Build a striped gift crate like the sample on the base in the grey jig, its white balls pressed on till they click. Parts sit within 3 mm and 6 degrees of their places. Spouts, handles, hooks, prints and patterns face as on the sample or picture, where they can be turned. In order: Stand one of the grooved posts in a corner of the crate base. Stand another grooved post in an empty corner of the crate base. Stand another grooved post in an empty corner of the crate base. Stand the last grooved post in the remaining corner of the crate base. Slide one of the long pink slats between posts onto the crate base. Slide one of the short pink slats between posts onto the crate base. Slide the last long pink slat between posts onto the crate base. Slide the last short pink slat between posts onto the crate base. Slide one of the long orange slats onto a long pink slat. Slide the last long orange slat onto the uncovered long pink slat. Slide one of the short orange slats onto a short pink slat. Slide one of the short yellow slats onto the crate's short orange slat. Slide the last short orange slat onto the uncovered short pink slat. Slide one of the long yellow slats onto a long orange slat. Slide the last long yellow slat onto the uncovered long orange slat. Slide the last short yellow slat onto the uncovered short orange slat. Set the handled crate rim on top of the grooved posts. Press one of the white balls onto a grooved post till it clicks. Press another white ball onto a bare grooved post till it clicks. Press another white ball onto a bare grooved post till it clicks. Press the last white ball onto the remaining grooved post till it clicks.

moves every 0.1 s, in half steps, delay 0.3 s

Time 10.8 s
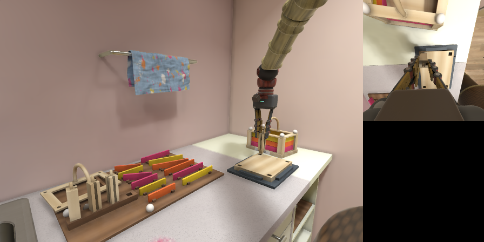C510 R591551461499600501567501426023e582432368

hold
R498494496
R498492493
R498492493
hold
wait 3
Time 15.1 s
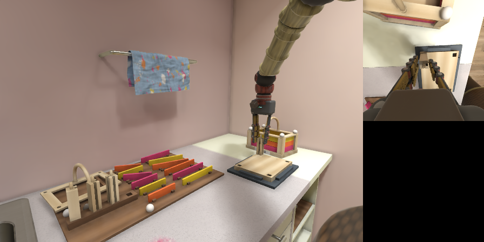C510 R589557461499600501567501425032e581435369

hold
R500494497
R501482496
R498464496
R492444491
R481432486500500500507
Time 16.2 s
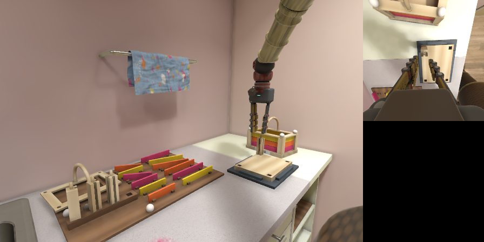C510 R585544459499600501567501426032e579427364

R405480440
R404488439499498502500
R405490437499496502500
R405492437
R404494439499498502500
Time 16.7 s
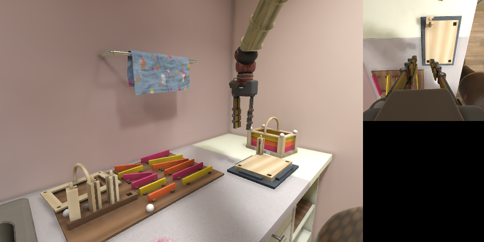C510 R559536443500600501569501427038e568415352

R404498439499498502500
R404498439499496502500
R405500437
R405500437499496502500
R405504437
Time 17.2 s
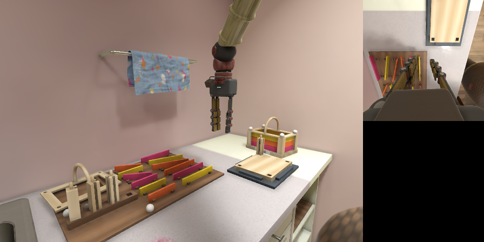C510 R537535429500600501570501429039e558409342

R405504440499498502500
R405504440499498502500
R405506440499496502500
R406506438
R406508438499496502500
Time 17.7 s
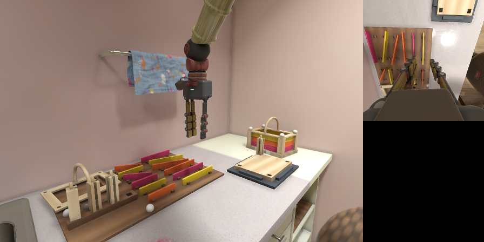C510 R512537413500600501572500431039e548407334

R406508438
R405510440499498502500
R407510441499498502500
R407510441499496502500
R408510439
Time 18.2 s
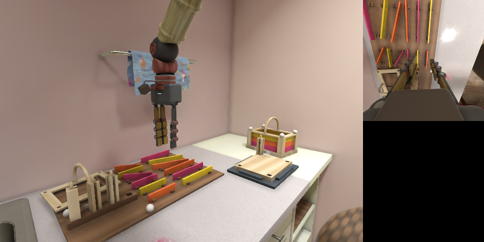C510 R484540395501600501574500433039e537408328

R411510442500498503500
R419512448499498502500
R429508455499496502500
R449506467
R470502480
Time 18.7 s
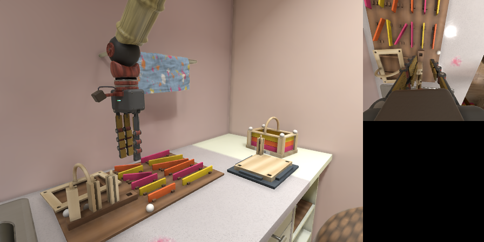C510 R459543380501600501576500435038e524411324

R488500489
R496496495
R500496497
hold
hold
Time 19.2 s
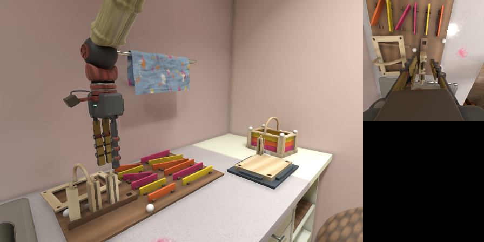C510 R448545373501600500577500436039e517415322

hold
hold
R503502500
R503510500499498502500
R503522500
R503532500
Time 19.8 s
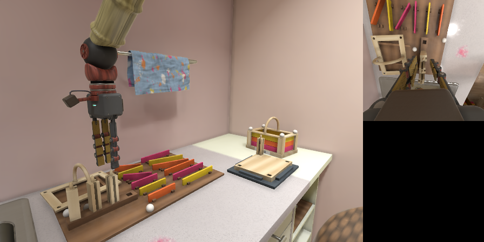C510 R448545373500600500577500436039e517415321

R503538500
R504538498502500501474
R503526500
R504514498
R503504500
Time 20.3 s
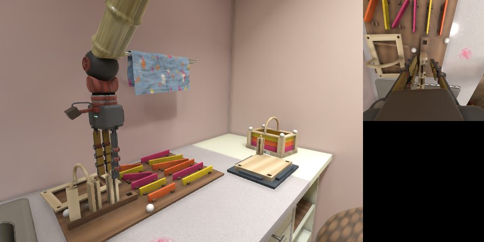C510 R448552373500600499578500437039e514418324

hold
hold
hold
hold
hold
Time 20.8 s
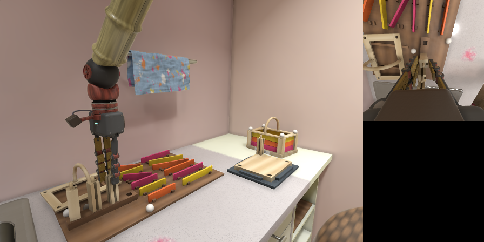C510 R448557373499600500578501437031e513420324

hold
R504482498
R506464499500498500500
R512440504500496500500
R523422509500494500500
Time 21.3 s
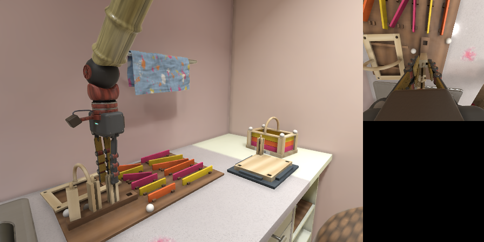C510 R448557373499600500578501437023e513420324

R543418522500486500500
R565426533498476499500
R582442544498470499500
R591454548500468500500
R597466550501466498500
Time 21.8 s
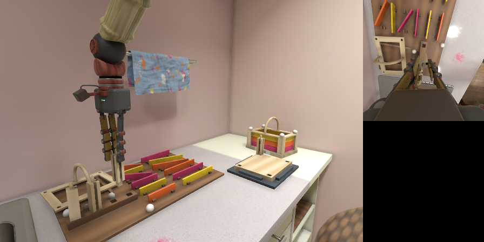C510 R454541376499600500583501444023e520412321

R599472551501464498500
R599480551501462498500
R601486552501462498500
R602490553501464498500
R604494552500464497500
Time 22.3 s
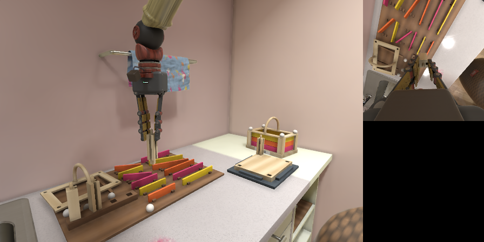C510 R478531389498600500596502471023e535405322

R602500551501462498500
R601504552501462498500
R601506552501464498500
R599508551501464498500
R599514551501464498500
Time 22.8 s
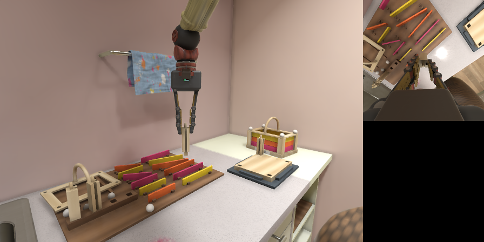C510 R504530403498600499600502505023e546403326

R599518551501464498500
R597524550501464498500
R596528549503464500500
R593534546501464498500
R589540544501466498500
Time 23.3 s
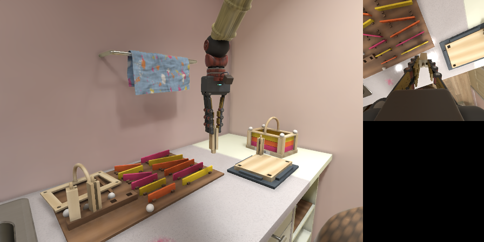C510 R527533415498600499594502534023e555405333

R576546539501472498500
R560548530503478500500
R539536519503484500500
R521524508501490498500
R508512503501496498500
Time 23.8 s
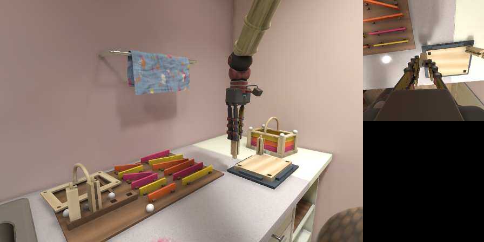C510 R552545429498600498578502563023e564412345

R501506498
R501500498
hold
hold
hold
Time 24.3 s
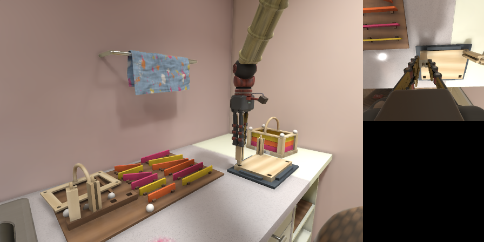C510 R556550431499600499574502567023e566416350

hold
R498496496
hold
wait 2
R499500494
R500506493
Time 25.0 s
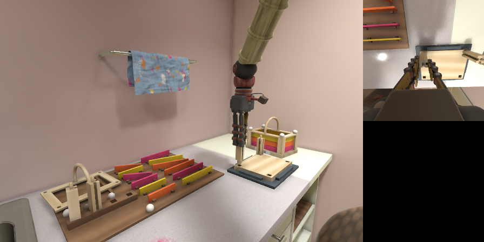C510 R557551431499600499574502567023e566416350

R499508492
R499508494
R498508496
R501510496
R500514493
R500516493499500502500
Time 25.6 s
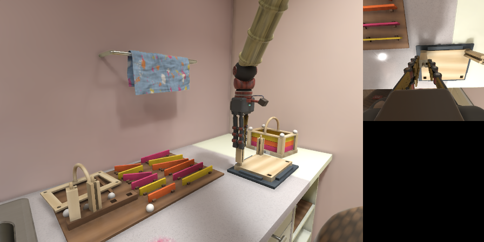C510 R556552431499600499574502567023e566417350

hold
hold
hold
R499506494
R501502496500500500510
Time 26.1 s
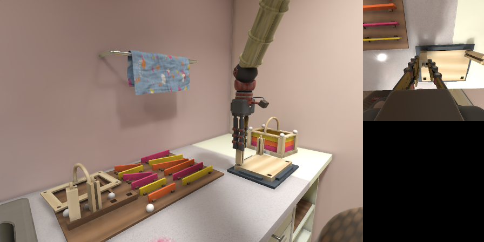C510 R557554431498600500574501567023e566418351

R501500496502500501508
hold
hold
hold
hold
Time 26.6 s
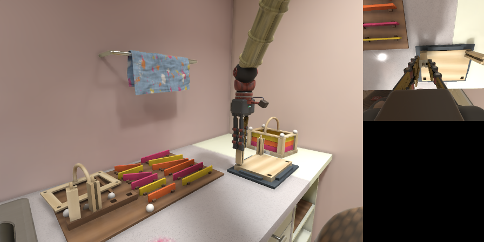C510 R557554431498600500574502567023e566417351

R500492497
R500484497501500498500
R500474497
R497470498500500497500
R497472498500500497500
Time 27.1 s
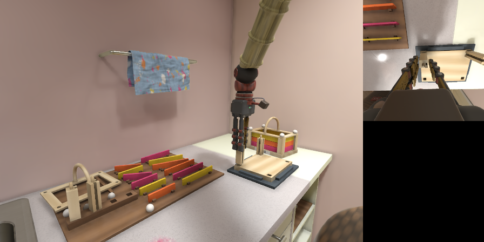C510 R557554431498600500574502567031e566417350

R498482499
hold
hold
R500498497500500500481
hold
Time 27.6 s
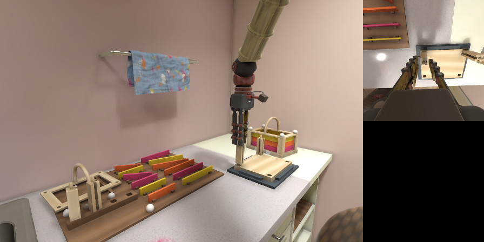C510 R556549431500600500574500567032e566415348

hold
hold
hold
hold
hold
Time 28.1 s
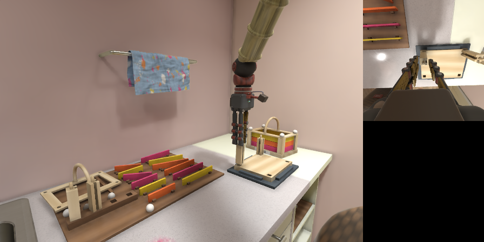C510 R556549431500600500574500567031e566415348

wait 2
R501504496
R501512496
R499520494
R500526493
R500536490498500499500
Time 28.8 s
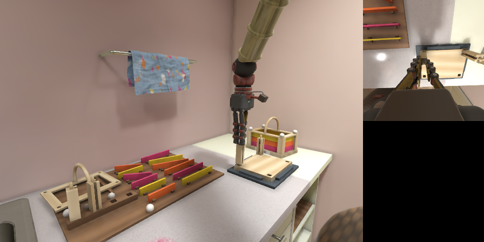C510 R556549431500600500574500567013e566415348

R500542490496500499500
R500540490
R502542487
R502544487
R502542487
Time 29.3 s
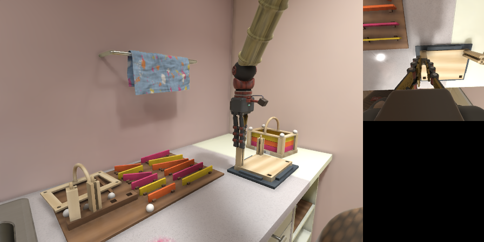C510 R556552431500600500574500567012e565417350

R501534488
R502524491497500500500
R500514493
R499504494500500500500
R499502494
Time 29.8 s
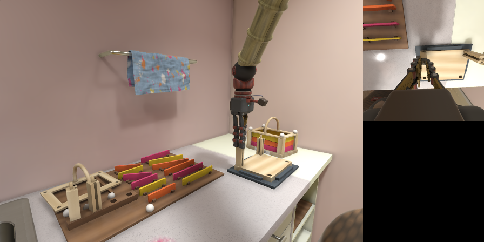C510 R556552431500600500574500567012e565418351

hold
hold
R499494494500500500508
R499480494
R495456494500502500500
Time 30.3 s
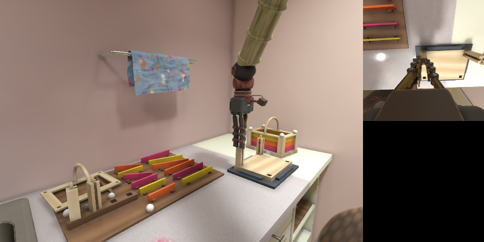C510 R556552431500600500574500567012e565417350

R486434489502504501500
R468428476502510501525
R443436463500520500500
R420452453498528499500
R405468447500532500500
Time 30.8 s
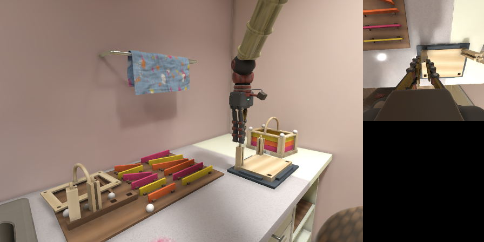C510 R555545430500600500575500566018e565413346

R400480443500534500500
R401486442499534502500
R401492442499534502500
R401498442499534502500
R400502441499536502500
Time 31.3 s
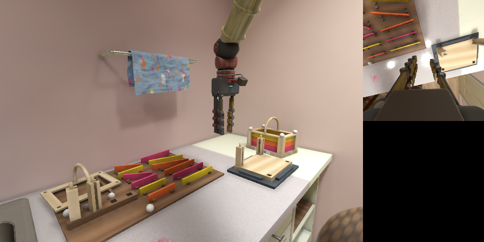C510 R534534418501600501589499546038e558406334

R400504441500536503500
R401506442500534503500
R402508440499534502500
R401510442499534502500
R403512443499534502500
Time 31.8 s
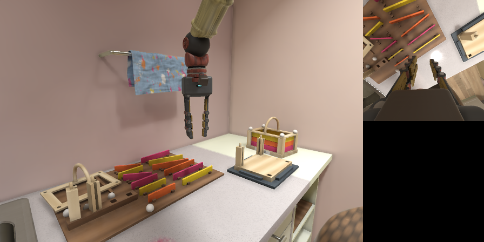C510 R508534403501600501599499515038e548404327

R403512443500534503500
R403514443500534503500
R403514443499534502500
R403514446498536503500
R403516446499536504500
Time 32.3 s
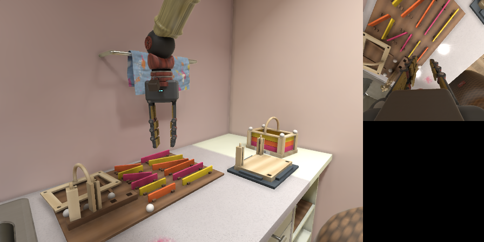C510 R482537388501600501599499484038e536406323

R404518444500534503500
R410516446499532502500
R417514451499530502500
R436512462500524503500
R457508473500516503500
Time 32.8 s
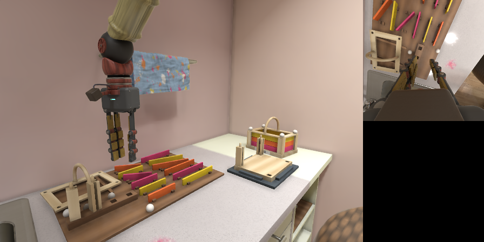C510 R455542374501600500589499454038e522412320

R478502486500510503500
R490498493
hold
R501496498499500502500
hold
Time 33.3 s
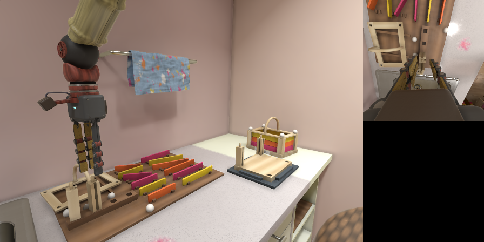C510 R440546364501600500578500438038e513416318

hold
hold
R503502500
R502512501
R500526503
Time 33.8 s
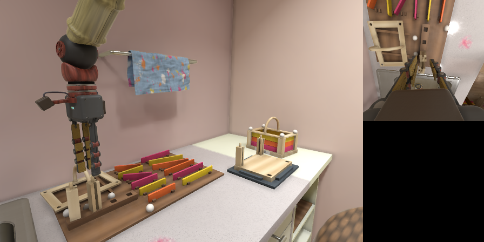C510 R439546364500600500578500438038e512416318

R502542501
R504546501500500500475
R504536498
R504518498
hold
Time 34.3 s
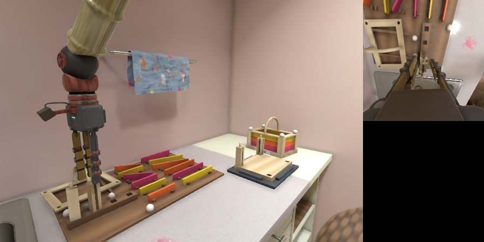C510 R439553364500600500578500438038e510419319

hold
hold
hold
hold
hold
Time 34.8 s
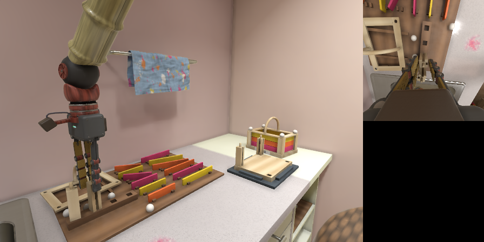C510 R439557364500600500578500438031e508422320

hold
R503484500
R504466501
R510442503
R522426507500494503500
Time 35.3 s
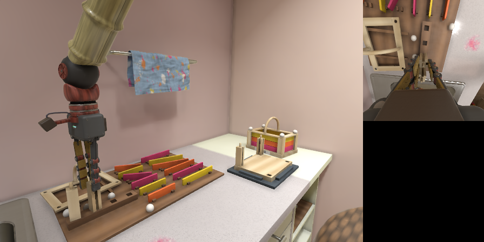C510 R439557364500600500578500438023e508422320

R548422513500486500500
R570428520498480499500
R588442525498476499500
R597452530500472500500
R603464532501470498500
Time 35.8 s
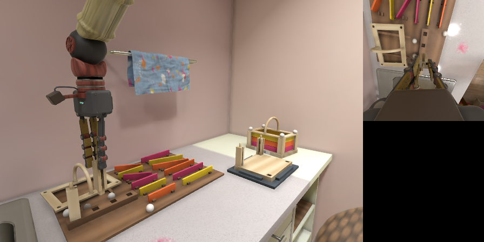C510 R445541366500600500582500443023e516414317

R605470533500470497500
R605478533500470497500
R607482534500470497500
R608486533501468498500
R609488534501468498500
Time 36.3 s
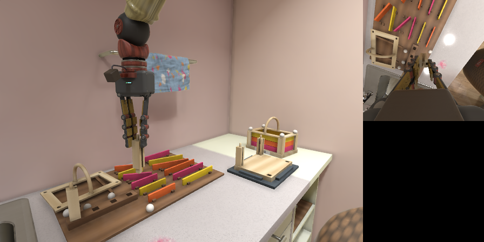C510 R470531374499600500594501466023e533404315

R609492534501468498500
R609496534500468497500
R609498534501468496500
R609502534501468496500
R609504534501470498500
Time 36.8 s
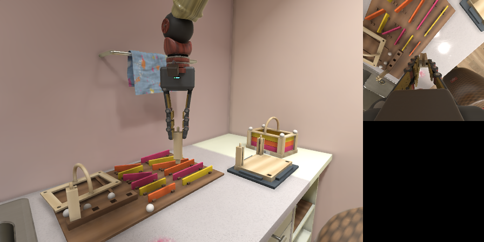C510 R498529383498600500600502494023e547399314

R608508533501470498500
R608510533501468498500
R608512533501468498500
R608518533500468497500
R606520531500470497500
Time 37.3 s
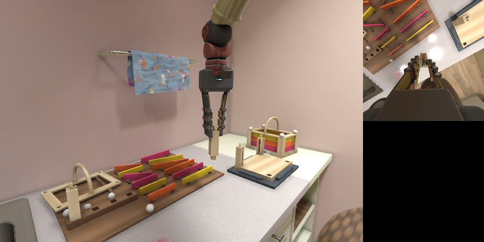C510 R526530392499600500598501522023e557398315

R605526533501470498500
R603530532502470497500
R600538529502470497500
R596542529501472498500
R582548524501476498500
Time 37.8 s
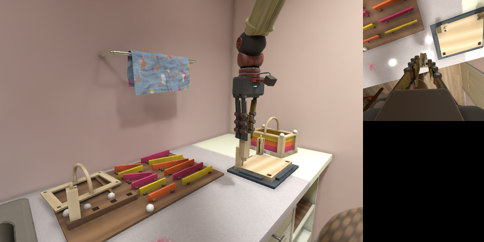C510 R553536401499600499588501548023e565399321

R566548519501480498500
R542538511502486497500
R524526505501492498500
R509512502
R504506498
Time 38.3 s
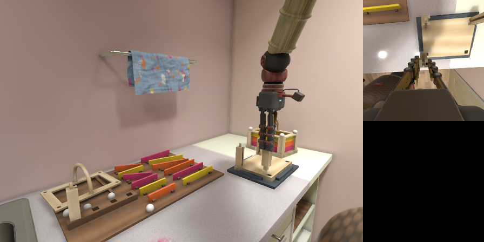C510 R574548408499600499575501566023e573405331

hold
R501500498
hold
hold
hold
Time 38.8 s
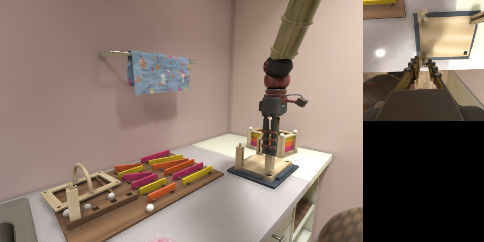C510 R576551408500600500574500568023e574407334

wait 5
R501502498501500498500
R502506497
R501510496
R501512496
R500514493
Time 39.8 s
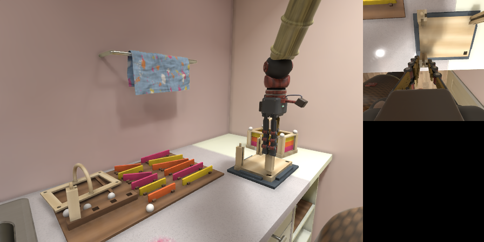C510 R576551409500600500574500567023e574408335

R500516493
R500514493498500499500
R500512493
hold
hold
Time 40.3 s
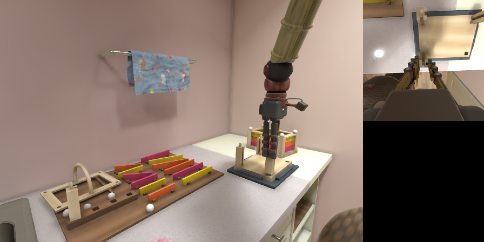C510 R577554409500600501574499567023e575409336

R502518491
R502524491
R502530491
R501532488
R501532488
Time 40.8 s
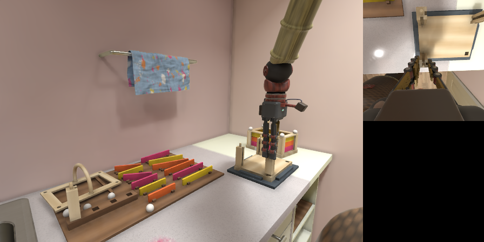C510 R577555409500600501574499567023e575409337

R501534488496500499500
R501536488
hold
hold
R501526488497500500500
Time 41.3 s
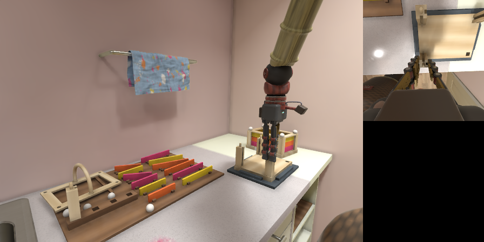C510 R577556409500600501574499567023e575410338

R500516490497500500510
R500508493500500500508
R499500494
R500498497
hold
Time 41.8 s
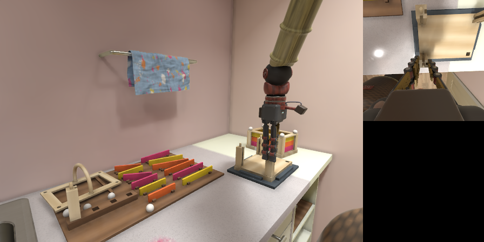C510 R577556409501600501574499567023e575410338

hold
R500494493
hold
hold
hold
